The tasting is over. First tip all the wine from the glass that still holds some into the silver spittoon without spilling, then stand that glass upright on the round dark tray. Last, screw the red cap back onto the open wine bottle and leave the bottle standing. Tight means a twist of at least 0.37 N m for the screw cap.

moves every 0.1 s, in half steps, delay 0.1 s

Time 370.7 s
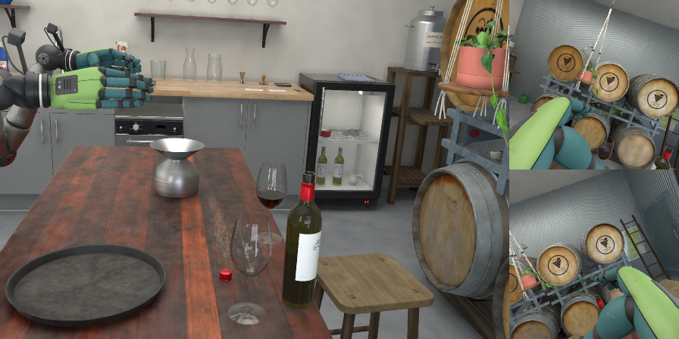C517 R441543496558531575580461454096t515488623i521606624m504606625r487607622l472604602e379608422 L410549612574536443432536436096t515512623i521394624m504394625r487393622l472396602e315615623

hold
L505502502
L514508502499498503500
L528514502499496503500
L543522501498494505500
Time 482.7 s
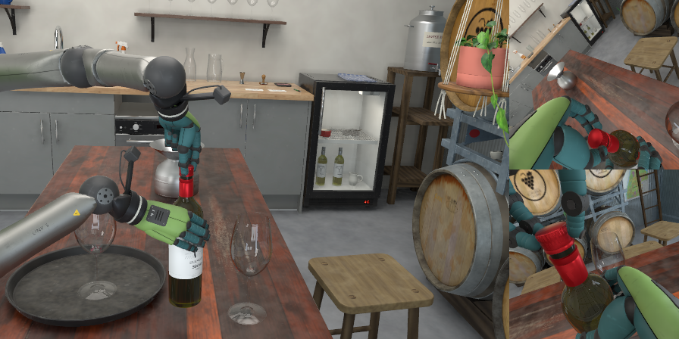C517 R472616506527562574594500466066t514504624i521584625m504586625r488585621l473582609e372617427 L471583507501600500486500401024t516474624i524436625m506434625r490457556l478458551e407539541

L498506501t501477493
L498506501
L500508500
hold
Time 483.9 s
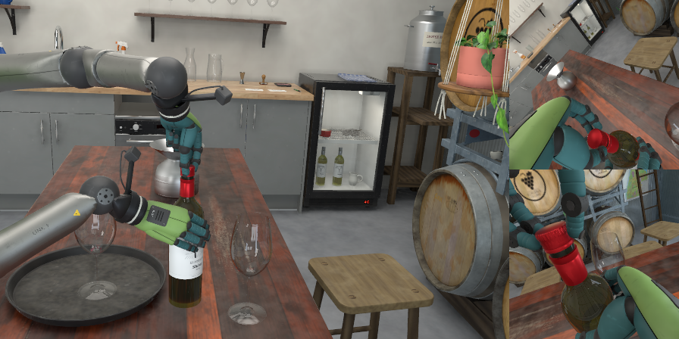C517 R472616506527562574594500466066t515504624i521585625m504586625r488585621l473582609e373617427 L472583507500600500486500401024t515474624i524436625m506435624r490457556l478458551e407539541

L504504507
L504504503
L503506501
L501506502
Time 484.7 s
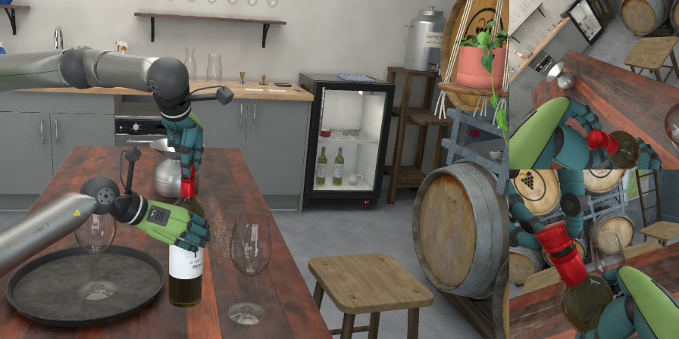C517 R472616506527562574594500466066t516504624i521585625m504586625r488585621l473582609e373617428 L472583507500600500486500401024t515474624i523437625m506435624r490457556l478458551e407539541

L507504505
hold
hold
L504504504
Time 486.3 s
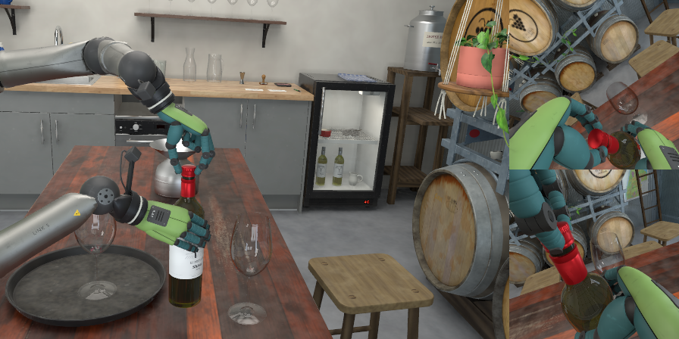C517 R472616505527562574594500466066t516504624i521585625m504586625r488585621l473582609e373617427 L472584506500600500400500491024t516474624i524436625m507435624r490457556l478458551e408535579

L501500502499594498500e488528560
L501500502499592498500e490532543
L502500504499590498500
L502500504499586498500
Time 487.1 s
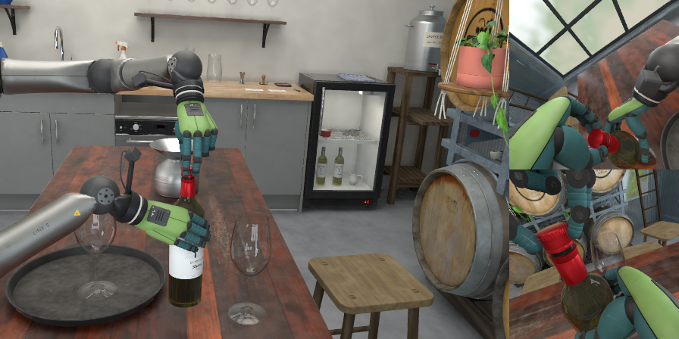C517 R472616506527562574594500466066t516504624i521585625m504586625r488585621l473582609e373617427 L472584507500600500472500596024t516474624i524435626m507434625r490457556l478458551e407550589

Rt499533496i498483498m501490499r501495501 L502500504497592499500
L501500502498574501500
L501500502500550500500
L501500502502524499500
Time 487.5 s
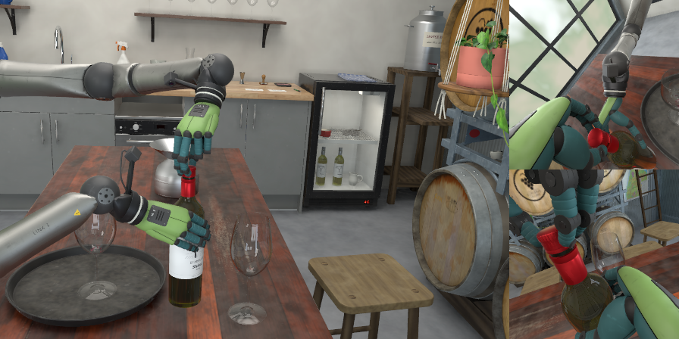C517 R472616506527562574594500466066t515504624i521585625m504586625r488585622l473582609e373617428 L472584507499600499532502595024t516473624i524435626m507433625r490457556l478458551e410550569

hold
L501500502t500481494i498512496m499509497
hold
Lt500489497i499507498m500505498
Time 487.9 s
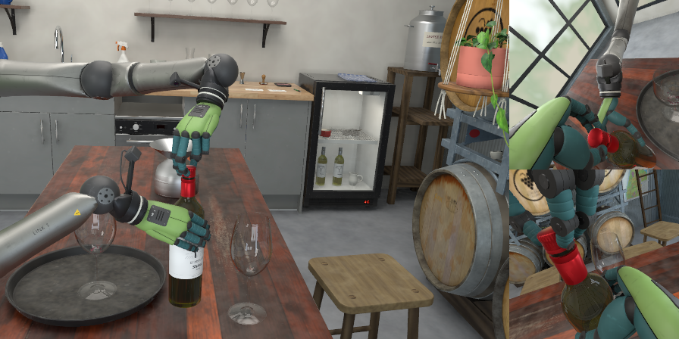C517 R472616506527562574594500466066t515504624i521585625m504586625r488585622l473582609e373617428 L472584507500600499538501593024t516473624i524435626m507433625r490457556l478458551e411549563

Lt500498500i500501500m501501500
Lt500501500i500499500m501499500
Lt500501500i500499500m500499500
Lt500502500i499499500m500498500
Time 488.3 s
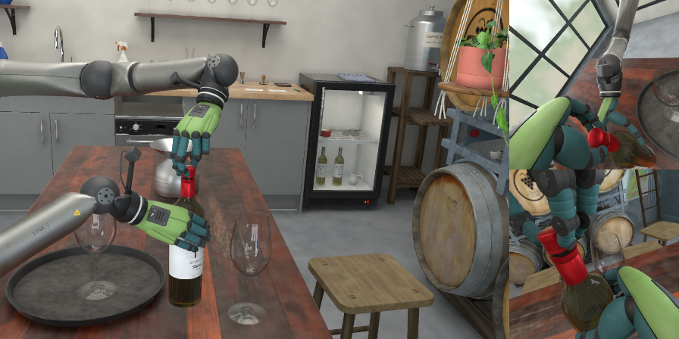C517 R472616506527562574594500466066t515504624i520585625m504586625r488585622l473582609e373617427 L472584507500600499537501593027t517474624i524433626m507431625r490457556l478458551e411549563

Lt500503500i499498500m500498500
Lt500507500i499492500m500493500r500502502l500501502
Lt499511500i499486499m499487499r500503504l500501503
Lm499490500r500502507l501502506
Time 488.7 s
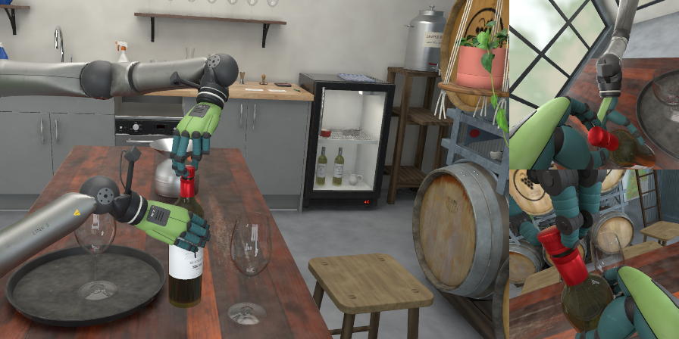C517 R472616505527562574594500466066t515504624i520585625m504586625r488585622l473582609e373617427 L472584507500600500537501593038t516479624i524426626m507426625r490458557l478459552e411548563

Li500495499m499496500l500500504
Li501501500r500501503l500500502
Lr500500502l500500502
L500500500500492500500m500501500r500500502
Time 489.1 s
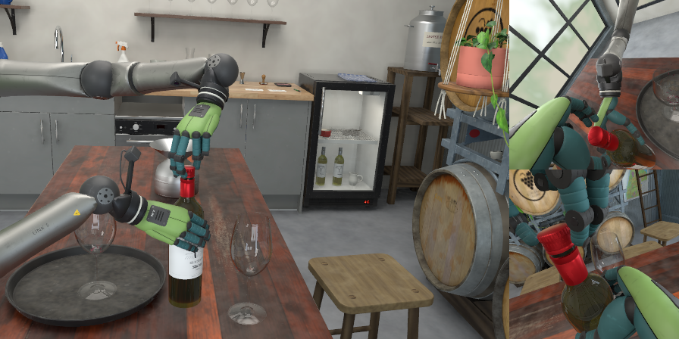C517 R472616505527562574594500466066t515504624i520585625m504586625r488585622l473582609e373617427 L472584507500600500537501593053t515487624i524419625m506419625r490460563l478460556e411548563

L500500500500470500500r500500502e498506555
L500500500500446500500l501500501e493510589
L498500501500424500500r500500501l501500501e486510606
L497500499498408501500e480502604
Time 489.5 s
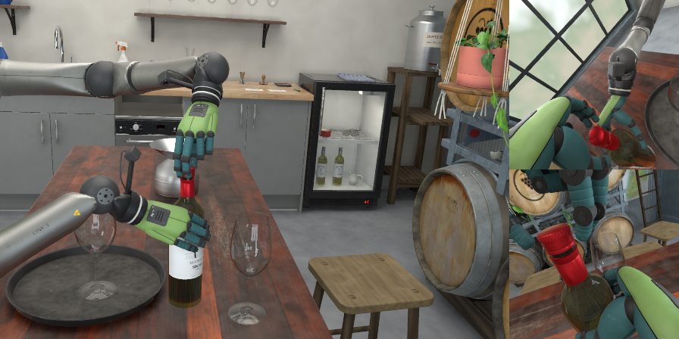C517 R472616505527562574594500466066t515504624i520585625m504586625r488585622l473582609e373617427 L472584507500600500509500600052t515487624i524420625m506420625r490460565l479460558e410550574

L497498499498406501500l500501501
L499498498498410501500
L499500498499412498500
L499502498499414498500
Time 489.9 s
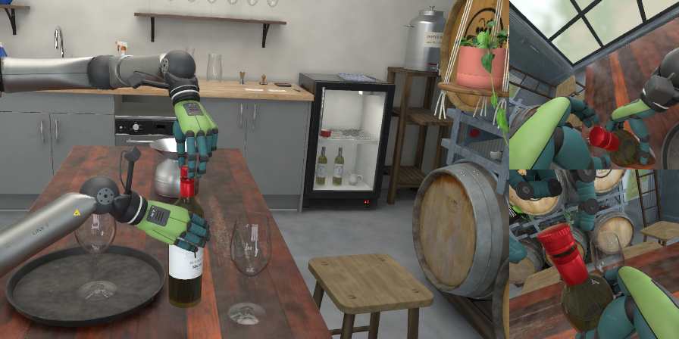C517 R472616505527562574594500466066t515504624i520585625m504586625r488585622l473582609e373617427 L472584507500600500443500582052t515487624i524420625m506420625r490460566l479461559e406547591

L499500498498412501500
L502500499498408501500
L501500497500402500500
L501500497501400502500
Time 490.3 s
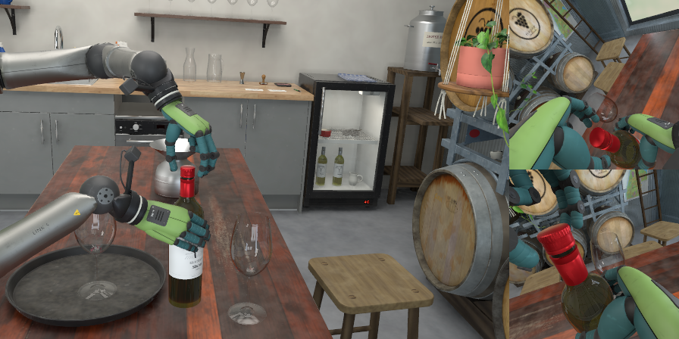C517 R472616505527562574594500466066t515504624i520585625m504586625r488585622l473582609e373617427 L472584507501600499404501527052t515487624i524420625m506420625r490460566l479461559e406540591

L502500499501394502500
L502502499501390502500e514484399
L500502500501392502500e510490390
L499500498502394504500e505502386
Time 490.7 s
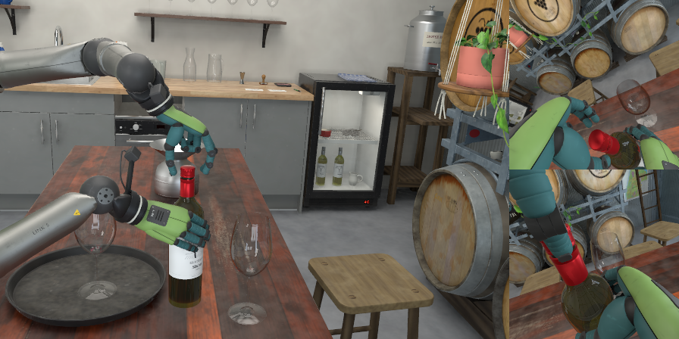C517 R472616505527562574594500466066t515504624i520585625m504586625r488585622l473582609e373617427 L473584507502600499419501442052t515487624i524420625m506420625r490460566l479461559e409535568

L499502498502396504500e499514382
L497504499502414504500e494516398
L497504499502438504500
L497502499501466502500
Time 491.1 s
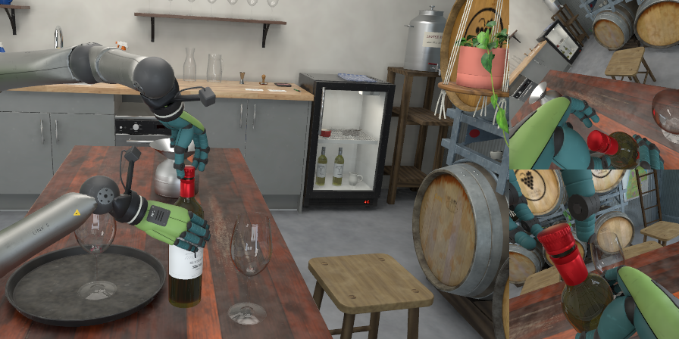C517 R472616505527562574594500466066t515504624i520585625m504586625r488585622l473582609e373617427 L472584507501600500465500406052t515487624i524420625m506420625r490460566l479461559e409537551

hold
hold
L500500500500500500500
hold
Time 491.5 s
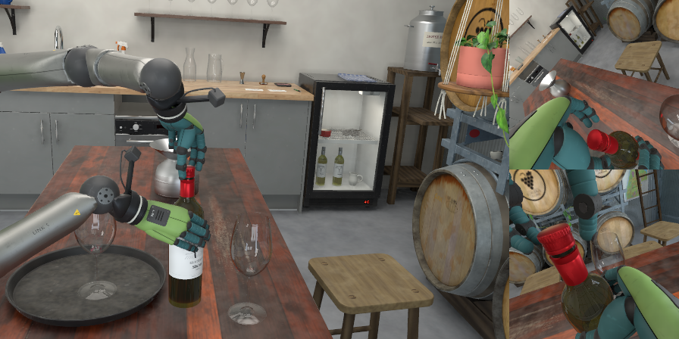C517 R472616505527562574594500466066t515504624i520585625m504586625r488585622l473582609e373617427 L472584507501600500474501403052t515487624i524420625m506420625r490460566l479461559e408539545

hold
L496500502
L495500503
hold
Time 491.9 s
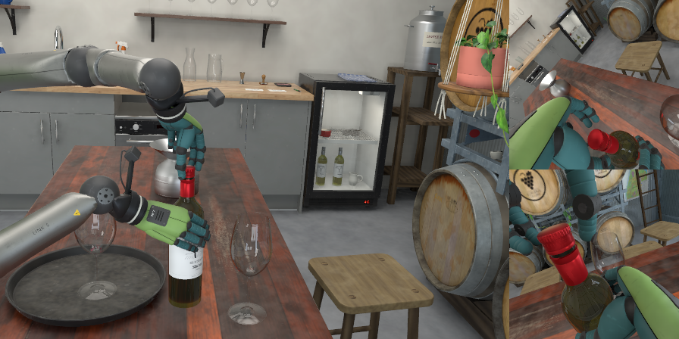C517 R472616505527562574594500466066t515504624i520585625m504586625r488585622l473582609e373617427 L472584507501600500474501403052t515487624i524420625m506420625r490460566l479461559e408539546

hold
L500500500
hold
Rt501533496i500483499r500495499 Lt500497500i500503500m500503500
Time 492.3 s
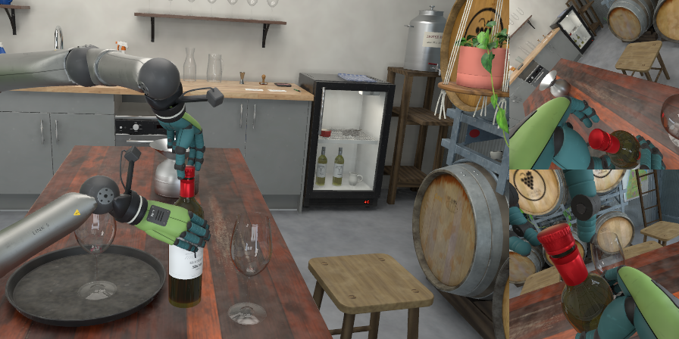C517 R472616505527562574594500466066t515504624i520585625m504586625r488585622l473582609e373617427 L471584507501600500474500403052t515487624i524420625m506420625r490460566l479461559e408539547

Lt500495500i500505500m500505500
Li500505500m500505500
Lt499496500i500505500m500505500
Lt499496500i500505500m500505500
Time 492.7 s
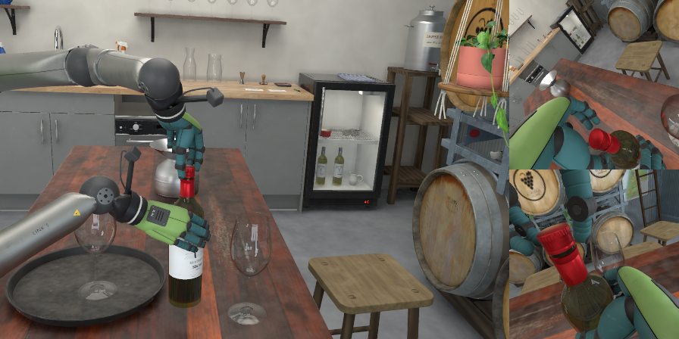C517 R472616505527562574594500466066t515504624i521585626m504586625r488585621l473582609e373617427 L471584507501600500474500403043t515483624i524425625m506425625r490460566l479461559e408539547

Lt500496500i500505500m500505500
Lt500496500i500505500m500505500
Lt500496500i500505500m500505500
Lt500496500i500505500m500505500
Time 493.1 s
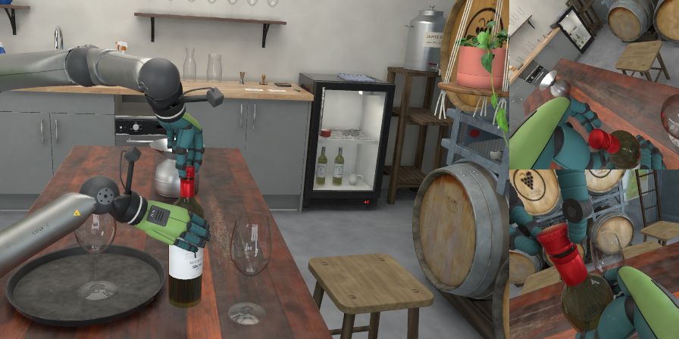C517 R472616505527562574594500466066t515504624i521585626m504586625r488585621l473582609e372617427 L471584507501600500474500403032t515478624i524431625m506431625r490460566l479461559e408539547

Lt500501500i500505500m500505500
Li500505500m500505500
Li499500500m500505500
Lt500494499i499502499m500501499
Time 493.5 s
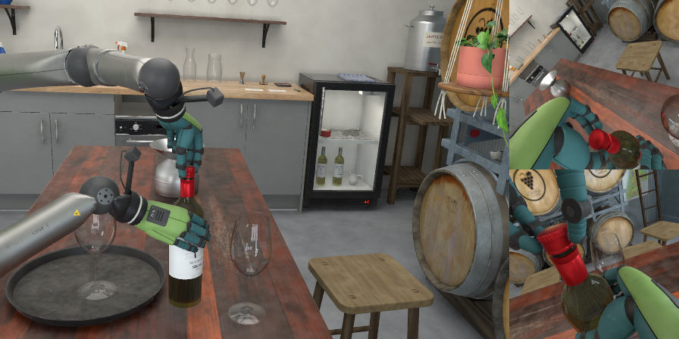C517 R472616505527562574594500466066t515504624i521585626m504586625r487585621l473582609e372617427 L471584507501600500474501403028t515479624i524436626m506437626r490460566l479461559e408539547

Lt501485497i499505498m500503498r500500498l500499498
Lt501483496i499507498m500505497r500500497l501500497
Lt501485497r500500497l501499497
L500500500500504500500i499508498r500500497l501499497
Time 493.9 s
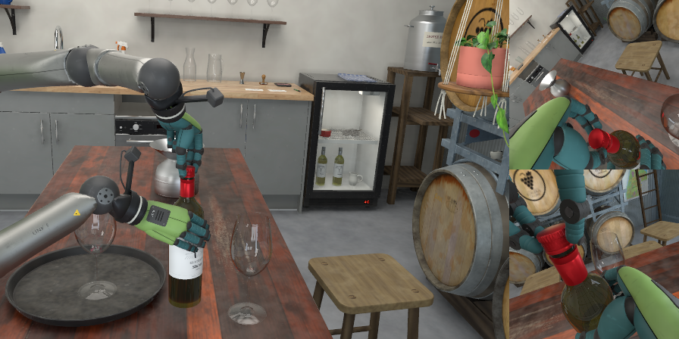C517 R472616505527562574594500466066t515504624i521585626m504586625r487585621l473582609e372617427 L471584507501600500474500403025t515476624i524436625m506437625r490460564l479461557e408539547

L500500500500520500500m500506498r500500497
L500500500500540500500r500500497l500500498
L501500502500564500500r500500497l500500498
L500498500499584498500e504482592
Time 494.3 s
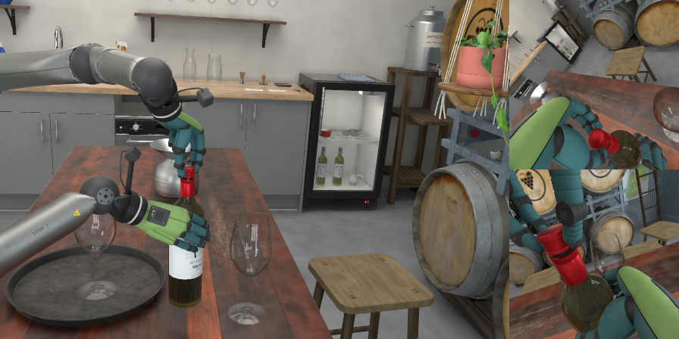C517 R472616505527562574594500466066t515504624i521585626m504586625r487585621l473582609e372617427 L471584507501600501454501411025t515476624i524436625m506437625r490460560l479460554e409538552

L500498500499594498500r500499497l500499498e498484599
L499498498500592500500t501484496i498510497m499508497e495494592
Rt502533496m500490499 L499498498500594500500t501482495i498511497m499509496e491502589
L499498498499594498500t500481495r499499499l500499499e488510587
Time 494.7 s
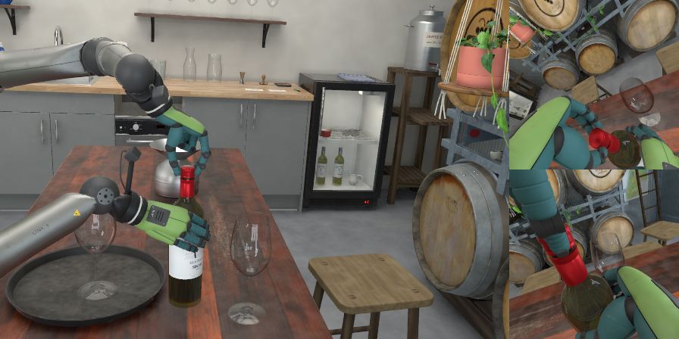C517 R472616505527562574594500466066t515504624i521585626m504586625r487585621l473582609e372617427 L472584507501600501408501462024t516475624i524435625m506437625r490459557l478459552e409535572

L499498498497594499500e486516579
L499498498498594501500i498512496r500499499e485522568
L499498498498590501500e489528550
L499496498497590499500e492532538
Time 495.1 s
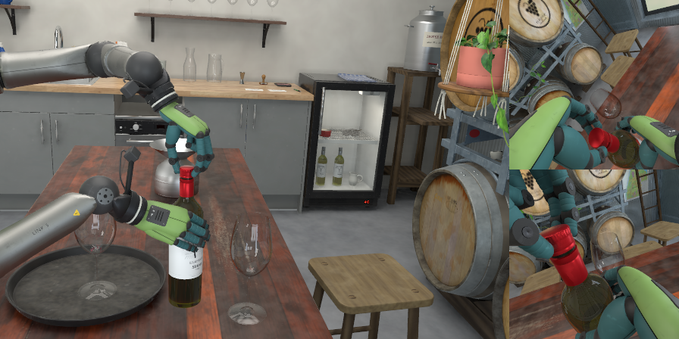C517 R472616505527562574594500466066t515504624i521584626m504586625r487585621l473582609e372617427 L472585507500600500405500532024t516475624i524435626m505437625r490458556l478458551e406538588

L500496500497588499500t500482495r500499499
L499496498498584501500
L499496498497572499500
L499496498497558499500
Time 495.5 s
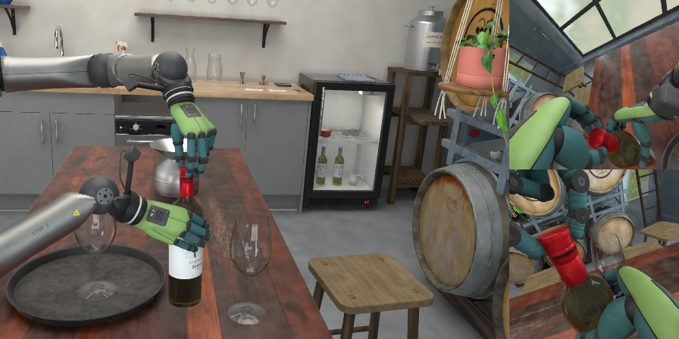C517 R472616505527562574594500466066t515504624i521584626m504585625r487585621l473582609e372617427 L472585506501600499448501585024t515475624i524435625m505437625r490457556l478458551e406548592

L497496499500536500500
L497496499500514500500
hold
hold
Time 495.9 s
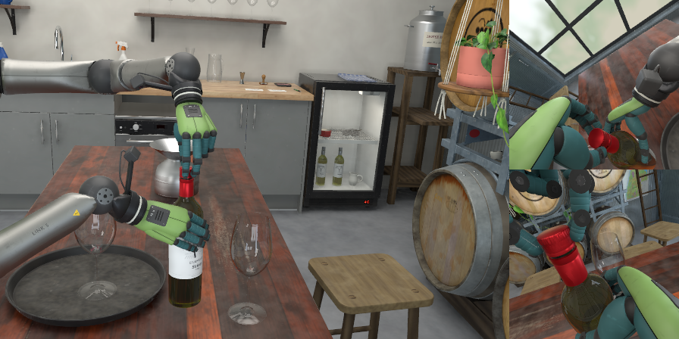C517 R472616506527562574594500466066t515504624i521584626m504585625r487585621l473582609e372617427 L471585506501600499463501593024t515475624i524435625m505436625r490457556l478458551e407550590

L500496500500512500500
L500496500500524500500t501474492i498516495m500514494
L500496500500528500500t501472490i498517494m500515493
L497496499500528500500t501470490i498518494m500516493
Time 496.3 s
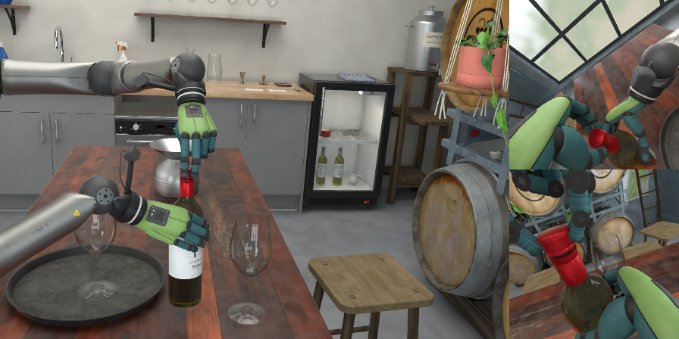C517 R472616506527562574594500466066t515504624i521584626m504585625r487585621l473582609e372617427 L472585506501600499474501596023t515475624i524435626m505437625r490457556l478458551e407551588

L498496501500518500500
hold
hold
L497496499501508502500
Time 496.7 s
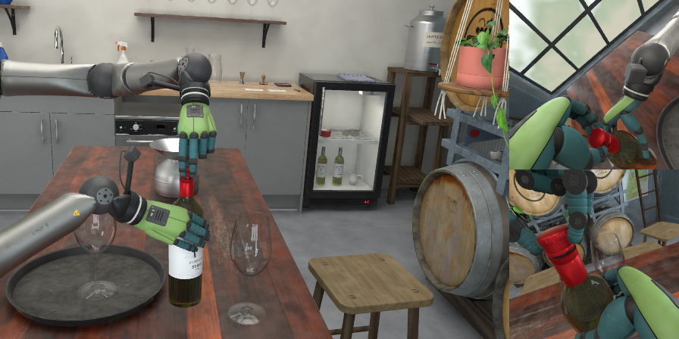C517 R472616506527562574594500466066t515504624i521584626m504585625r488584621l473582609e372617427 L472585506501600499484501599023t517475624i524436626m506438625r490457556l478458551e408552585

L497496499500516500500
L497498499500518500500
L496496500500518500500t497470489m500514493e503492487
L496496500500512500500
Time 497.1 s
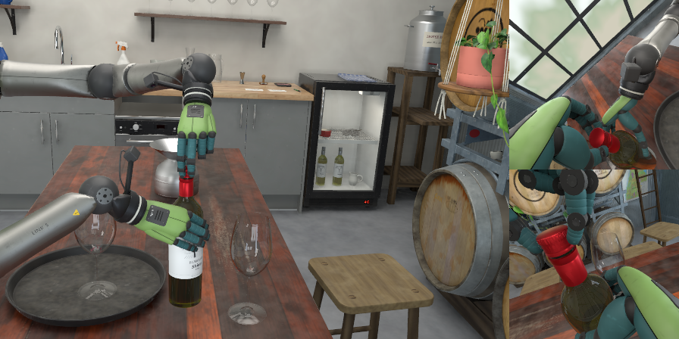C517 R472616506527562574594500466066t515504624i521584626m504585625r488584621l473582609e372617427 L471585506500600499494501600023t518475624i524436626m506438625r490457556l478458551e409552583

hold
hold
L497498499
L497498499501502502500t495470489
